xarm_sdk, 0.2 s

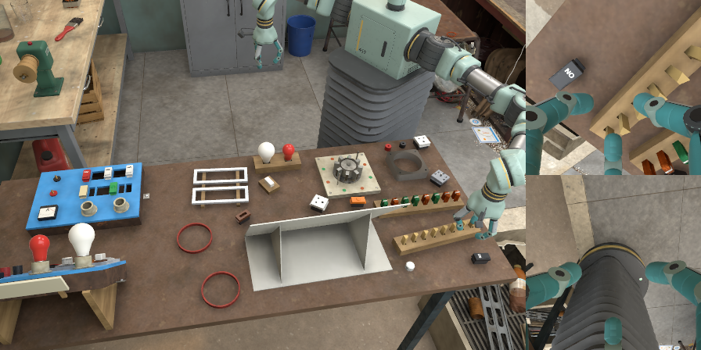R 390 -289 1005, -2 -1 -100, -92 -40 2, 66, tips 0 -41 147, 36 20 147, -35 20 147. L 379 668 913, 0 -1 -100, 74 -67 0, 42, tips 0 30 147, 25 -15 147, -25 -15 146. Base. Camera 1306 848 1903, -43 -53 -73, -78 62 1
right.set_servo_cartesian([389.9, -288.7, 1005.0, 179.0, -0.1, -66.2])
right.set_gripper_position(396)
right.move_thumb(0.0, -41.1, 146.6)
right.move_index(35.9, 20.5, 146.5)
right.move_middle(-35.4, 20.3, 146.6)
left.set_servo_cartesian([378.7, 668.3, 912.9, 179.8, 0.5, 47.9])
left.set_gripper_position(252)
left.move_thumb(0.0, 29.6, 147.0)
left.move_index(25.0, -14.7, 146.9)
left.move_middle(-24.7, -14.5, 146.4)
base.move(0.0, 0.0, 0.0)

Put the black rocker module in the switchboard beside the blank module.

right.set_servo_cartesian([389.9, -288.9, 1004.9, 178.9, -0.1, -66.2])
right.set_gripper_position(397)
right.move_thumb(0.0, -40.9, 146.6)
right.move_index(35.9, 20.6, 146.6)
right.move_middle(-35.6, 20.3, 146.5)
left.set_servo_cartesian([377.1, 727.2, 885.2, 179.9, 0.1, 55.9])
left.set_gripper_position(256)
left.move_thumb(0.0, 29.8, 147.0)
left.move_index(25.4, -14.6, 146.9)
left.move_middle(-25.3, -14.7, 146.2)
base.move(0.1, 0.0, 0.0)
